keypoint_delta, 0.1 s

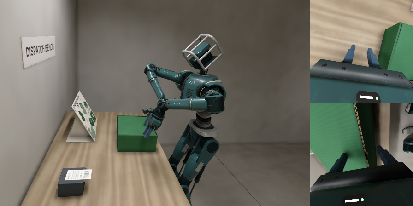R 32 618 1432, -39 92 -8, 90 40 18, 90. L 1 528 1090, -41 91 -8, -19 0 98, 36. Base. Camera 733, 3 29 96, 99 -10 0

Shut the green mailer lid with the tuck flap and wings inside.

R500502500504501501496498499 L500500500
